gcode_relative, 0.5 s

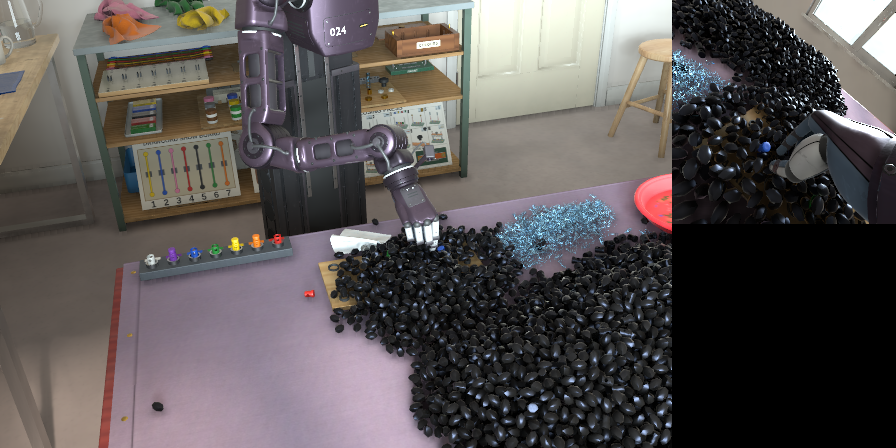R 498 -86 42, 3 14 -99, 98 -20 0, 3, tips 13 28 105, 13 50 105, 5 37 62, -9 34 55, -18 33 50. Base. Camera 1402 -781 733, -76 42 -49, 52 85 -7

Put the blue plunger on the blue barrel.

G91 G1 X7.2 Y3.3 Z16.7 A3.1 B-0.7 C8.5 S8.4
M100 (thumb) 0.4 0.3 -0.2
M100 (index) 0.2 0.5 -0.1
